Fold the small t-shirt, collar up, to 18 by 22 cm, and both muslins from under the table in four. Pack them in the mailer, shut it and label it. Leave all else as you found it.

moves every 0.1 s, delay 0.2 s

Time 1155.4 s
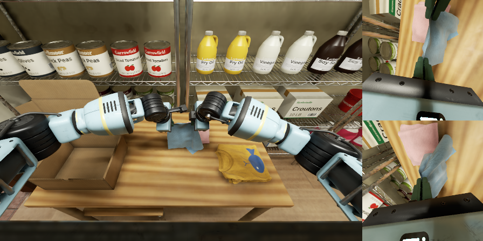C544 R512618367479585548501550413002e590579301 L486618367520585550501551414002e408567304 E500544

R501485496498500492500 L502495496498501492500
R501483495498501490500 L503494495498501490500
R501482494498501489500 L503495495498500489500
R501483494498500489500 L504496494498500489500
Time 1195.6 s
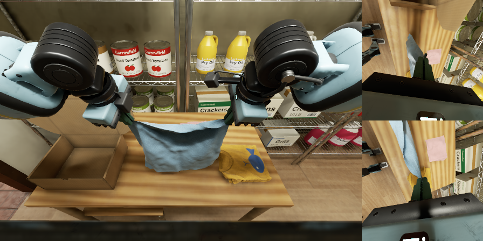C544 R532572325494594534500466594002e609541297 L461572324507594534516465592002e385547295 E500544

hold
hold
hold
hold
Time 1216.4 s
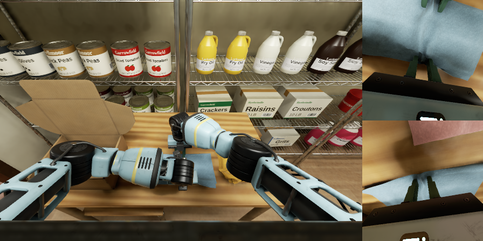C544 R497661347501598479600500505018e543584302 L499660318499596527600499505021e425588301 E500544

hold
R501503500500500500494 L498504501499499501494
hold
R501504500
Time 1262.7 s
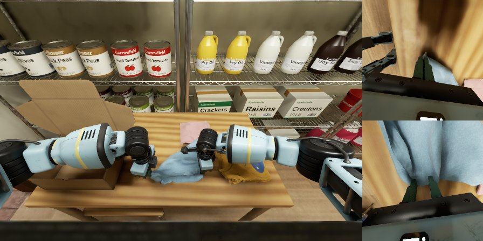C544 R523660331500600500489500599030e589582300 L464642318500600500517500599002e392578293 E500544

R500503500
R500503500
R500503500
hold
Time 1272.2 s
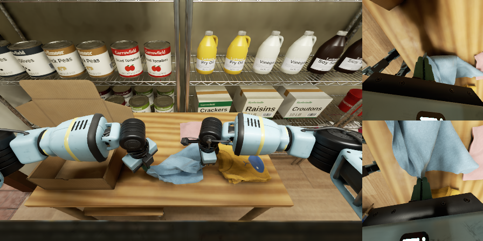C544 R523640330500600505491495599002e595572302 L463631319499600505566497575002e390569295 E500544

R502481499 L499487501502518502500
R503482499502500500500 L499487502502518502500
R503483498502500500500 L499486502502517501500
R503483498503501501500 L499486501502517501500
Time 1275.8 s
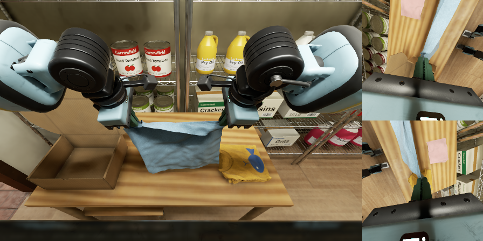C544 R529573325493594533499467594002e607540299 L464573325507594534503534406002e386533293 E500544

hold
hold
R500500500
hold
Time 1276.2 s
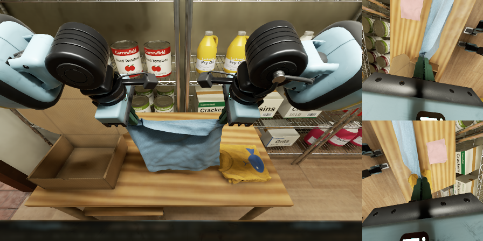C544 R528572325493594534499466594002e607540299 L464572325507594534500534406002e386532293 E500544

hold
hold
hold
hold
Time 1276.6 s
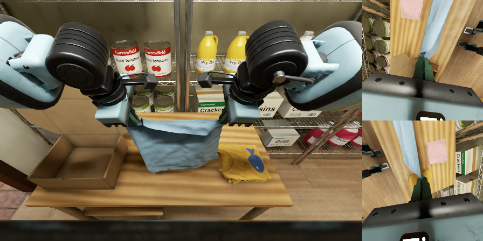C544 R529572325493594534499466594002e607540299 L464572325506594534501534406002e386532293 E500544

hold
hold
hold
hold
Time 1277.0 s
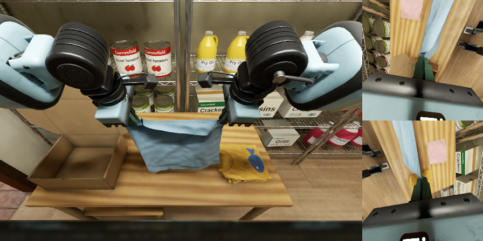C544 R529572325493594534499466594002e607540299 L464572325506594534501534406002e386532293 E500544

hold
hold
hold
hold
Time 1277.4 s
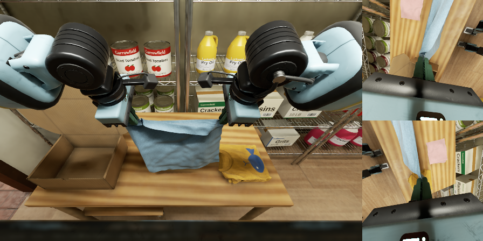C544 R529572325493594534499466594002e607540299 L464572325506594534501534406002e386532293 E500544

hold
hold
hold
hold
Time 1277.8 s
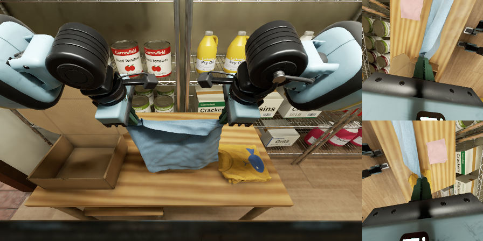C544 R529572325493594534499466594002e607540299 L464572325506594534501534406002e386532293 E500544

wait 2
R501501497 L500501497
R501503494 L499503495
R502505491 L498505491
R502506489501501499500 L498506489
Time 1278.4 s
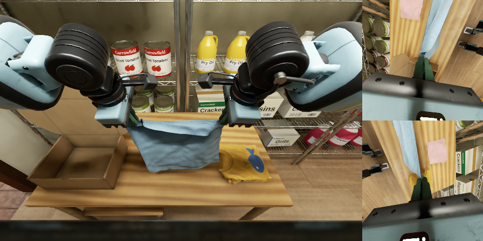C544 R529573323493594534499466594002e607540299 L464573324506594534501534406002e386532293 E500544

R502506489 L498506488
R502506488 L498506488
R503507488 L498507488501500501500
R503507488 L498507488
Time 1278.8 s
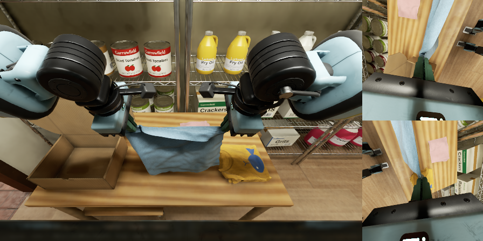C544 R530575319494594535500465594002e608541298 L463575319506594534501534406002e384533292 E500544

R503506488 L498506488
R502506488500500499500 L498506488
R502507488 L498506488
R502507489 L498506488
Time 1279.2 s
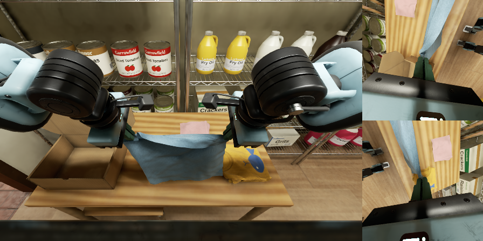C544 R531578314494594535500465594002e609542297 L463578313506593535500536407002e383534292 E500544

R502505491501500500500 L499505490500500501500
R502503493 L499504493
hold
hold
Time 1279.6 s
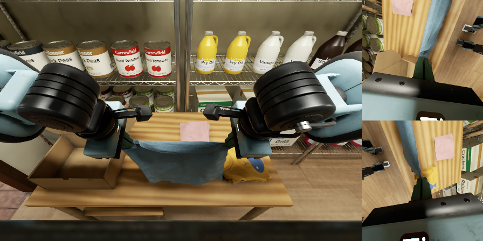C544 R531580309494593536499464593002e610543297 L462580309505593536500536407002e383535291 E500544

R500500500
hold
hold
hold
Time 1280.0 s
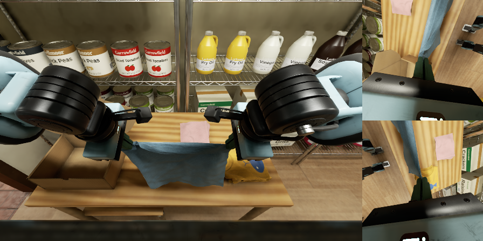C544 R532581309494593535499464593002e610543297 L462580309505593535500536407002e383535291 E500544

hold
hold
hold
hold
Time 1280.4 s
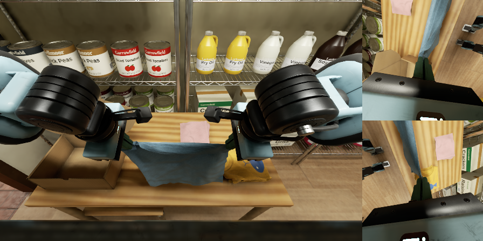C544 R532581309494593535499464593002e610543297 L462580309505593535500536407002e383535291 E500544

hold
hold
hold
hold
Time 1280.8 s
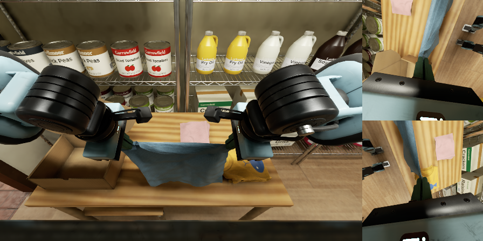C544 R532581309494593535499464593002e610543297 L462580309505593535500536407002e383535291 E500544

hold
hold
hold
hold
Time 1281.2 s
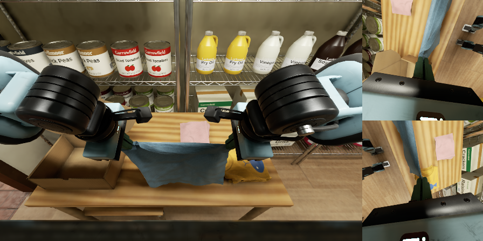C544 R532581309494593535499464593002e610543297 L462580309505593535500536407002e383535291 E500544

hold
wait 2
R500504502 L500504501
R500509504 L500509504
R500513508 L501513508501500500500
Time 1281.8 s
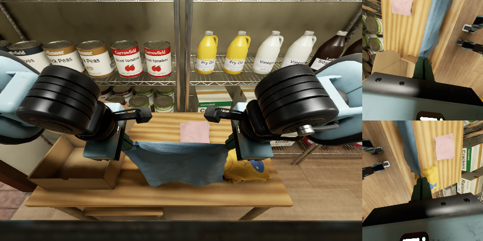C544 R531581310494593536499464593002e610544297 L462581309505593536500536407002e383535292 E500544

R500514512501501499500 L501514512
R500513516503501499500 L500514516502500501500e501505503
R500512519504500499500 L499512519504499501500
R500511520504500499500 L500510520504499501500
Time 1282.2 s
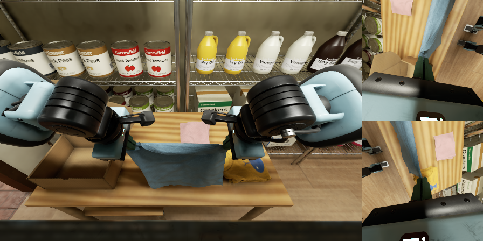C544 R531587314496593537500463593002e610547297 L462587314505593537500537407002e383538292 E500544

R500509520504500499500e500502499 L500509520504500501500
R500511519504500500500 L500511519504500501500
R500512518504500500500 L500513517504500501500
R501514516503501499500 L500514516504500500500
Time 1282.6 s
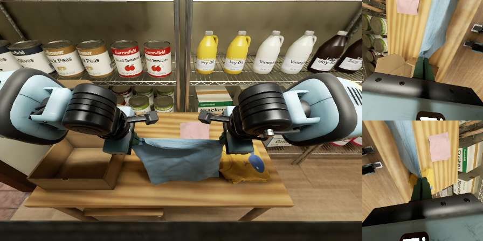C544 R531591323496591542499458591002e610550297 L462591323503591542500542409002e384541293 E500544

R500512516504501500500 L500513516504500500500
R500513516504500500500 L500513516503499500500
R500514516503500500500 L500513516503499501500
R500514516503500499500 L500514516504500501500
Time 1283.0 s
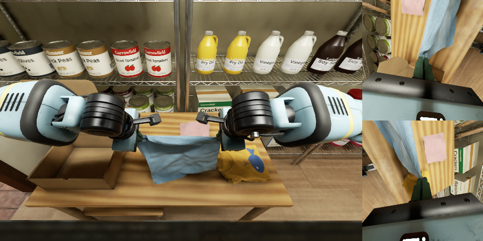C544 R531597330497588547500453588002e609553297 L462597330503588547500547412002e385545294 E500544

R500514516504500499500 L500514516504500500500
R500514515504500500500 L500515515503500500500
R500515515504500500500 L500515515504500500500
R500516515504500500500 L500516515504500501500
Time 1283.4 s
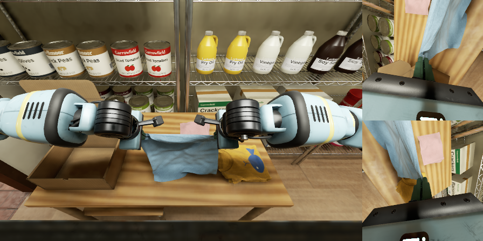C544 R531603336498586551499449586002e609557297 L462603336502586551500551414002e386549295 E500544

R500516515503501500500 L500516514504500501500
R500516514503501500500 L500516514503500500500
R501516514504500499500 L499516514503499500500
R500517513504500499500 L499516514504499500500
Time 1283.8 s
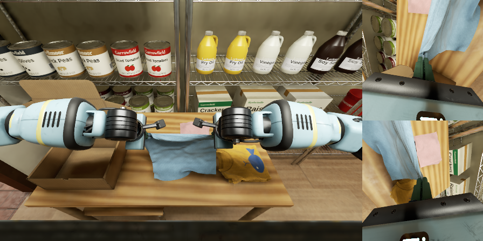C544 R531610343499584555500445584002e607561298 L462610343501583555500555417002e387553296 E500544

R500518513504500500500 L500517513504500501500e504508503
R500517513504500500500 L500518512504500501500e505507503
R501518512503500500500 L500518512504500500500
R500518512503501500500 L500518512503500500500
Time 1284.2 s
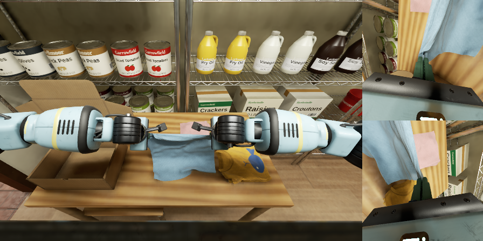C544 R531618348499580559499440580002e606565297 L462617348500580560500560420002e389557297 E500544

R500519511503501500500 L500519511503500500500
R501515509503500499500 L500516509503500500500
R500510506503500499500 L500511506
R500506503 L500505503
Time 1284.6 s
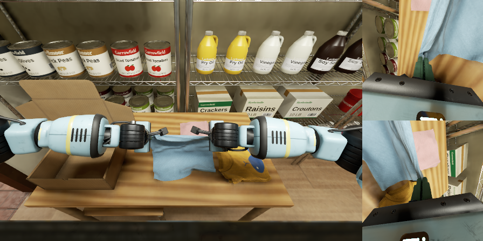C544 R531625353500578563500437578002e604569297 L462625353500577563500563423002e391562297 E500544

Re500498501
hold
hold
hold
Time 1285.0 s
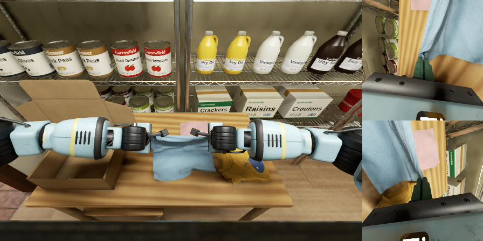C544 R531627354500577564499436577002e604569298 L462626354500577564500564423002e392563297 E500544

L500500500501500500500
hold
hold
hold
R500496497499500501500 L499496498499499500500
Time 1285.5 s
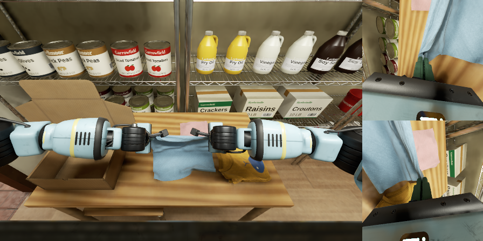C544 R531627354500577564500436577002e604570298 L462626354500577564500564423002e391563297 E500544

R500490494498500501500 L499490495498500500500
R501484491496500500500 L500484490496500500500
R500481487495499500500 L500481487495500500500
R500479486495499500500 L500480486495500500500
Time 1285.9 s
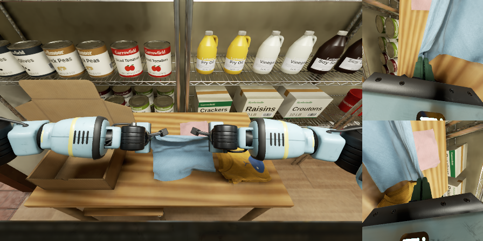C544 R531624352500578562500438578002e605567298 L462624352500578563500563422002e390561297 E500544

R501480485494500500500 L500480486495500500500
R500480486494500501500 L499481485494500500500e496484499
R500481485495500501500 L499481485494500500500
R500481484495500500500 L500481485494500500500
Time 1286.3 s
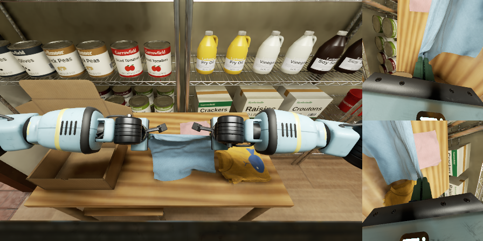C544 R531615346499583556500444583002e607563298 L462615346501582557500557418002e388555296 E500544

R500482484494500500500 L500481484495500499500
R500482484494500500500 L499482484495500499500
R500482483495499500500 L499482484494500500500
R500482483495499500500 L500482483494501500500
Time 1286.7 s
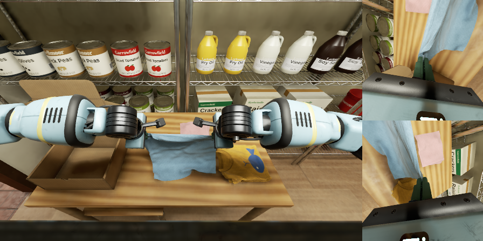C544 R531607339498587549500451587002e608558298 L462607339502587550501550413002e386550295 E500544

R501482483494500501500 L501482483495501500500
R500483483494500501500 L500483483495500500500
R500483482495500500500e501487500 L499484483494500500500
R500483482494500500500e501486501 L499484482494500500500
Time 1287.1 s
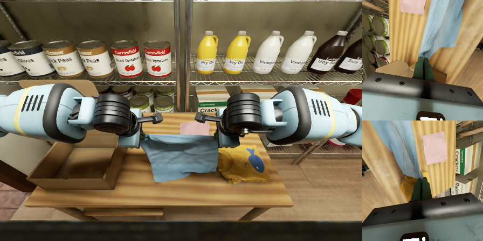C544 R531599332497591542500458591002e609554297 L462599332503590543500543410002e385545295 E500544

R500483482493500500500 L500483482494500500500
R500483481492500500500 L500483481493500500500e499487498
R500481480493500500500 L500480481492500500500
R500482479493500500500 L499481480492500500500
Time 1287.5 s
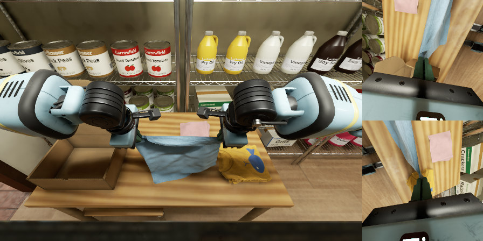C544 R531592324497594534499466594002e609549297 L462592324503594534500534406002e385541293 E500544

R500483479492500500500 L500483479492500500500
R500484479492500500500 L500485479492499500500
R500487478492500500500 L500487478492499500500
R500491477492500500500 L499491477493500501500
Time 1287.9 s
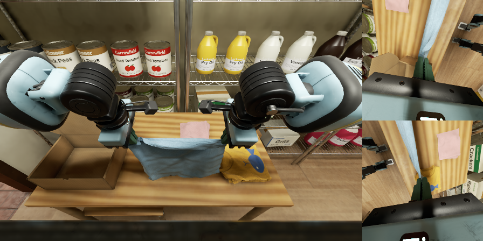C544 R531584315496597523500477597002e609545298 L462584315504597524500524403002e384536293 E500544

R501495476492500499500 L499495476493500501500
R501499474493500500500 L500499474492500500500
R500501471493500500500 L500501471492500500500
R500501470492500500500 L500502469492500500500e499497499
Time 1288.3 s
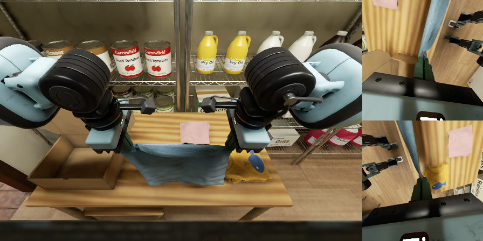C544 R531581305497599512499488599002e609543298 L462581305503599513501513401002e384535293 E500544

R500502470492500500500 L500502470492500500500
R500502475492500500500 L499502475493500500500
R500503481493500500500 L500503481493500500500
R500508488 L500508489
